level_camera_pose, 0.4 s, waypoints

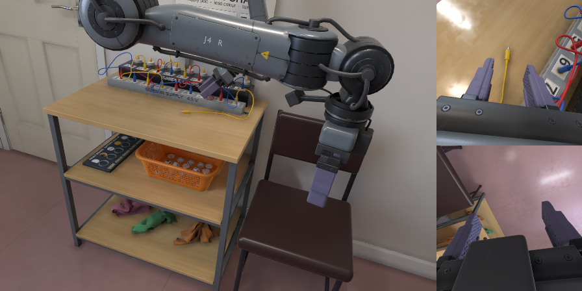R 217 331 448, 0 100 0, -46 0 -89, 94. L -13 471 1155, -71 70 -12, -16 1 99, 46. Base. Camera 564, 5 52 85, 100 -9 0
R554583362500600500454500411094 L497618539429570488484501599046 B500500500

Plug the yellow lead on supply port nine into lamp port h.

L496624539430570487482500598046
